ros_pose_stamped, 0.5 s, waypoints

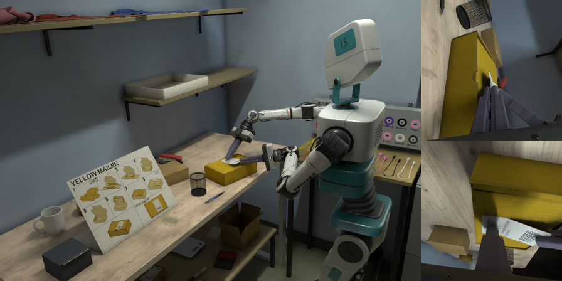R 656 -39 88, 23 68 -70, -95 31 0, 0. L 565 -26 87, 92 33 -20, 23 -3 97, 0. Base. Camera -276 1493 850, 53 -78 -35, -84 -54 -5
right_pose: {position: {x: 0.6561, y: -0.0391, z: 0.0877}, orientation: {x: -0.541, y: 0.746, z: 0.227, w: 0.316}}
right_gripper: {position: 0.0000}
left_pose: {position: {x: 0.5651, y: -0.0260, z: 0.0875}, orientation: {x: 0.479, y: 0.611, z: 0.535, w: 0.333}}
left_gripper: {position: 0.0003}
base: {forward: 0.0000, left: 0.0000, turn_left: 0.000}

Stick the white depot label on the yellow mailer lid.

right_pose: {position: {x: 0.6550, y: -0.0406, z: 0.0795}, orientation: {x: -0.543, y: 0.747, z: 0.226, w: 0.310}}
left_pose: {position: {x: 0.5650, y: -0.0260, z: 0.0913}, orientation: {x: 0.479, y: 0.611, z: 0.534, w: 0.333}}
left_gripper: {position: 0.0143}
base: {forward: -0.0005, left: 0.0000, turn_left: 0.000}
